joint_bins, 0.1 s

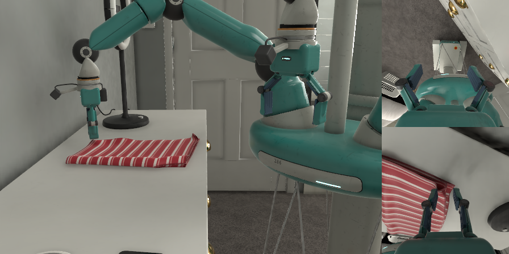R joints 35 39 74 -19 57 -3, 481 -531 845, 0 0 -100, -39 -92 0, 35. L joints -28 21 115 -21 56 42, 394 71 972, 0 0 -100, 0 -100 0, 96. Torso joints 512. Camera 951 409 1127, -65 -71 -26, -73 68 -1

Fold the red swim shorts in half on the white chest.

128 130 129 127 125 131 94 128 128 128 128 128 128 255 128
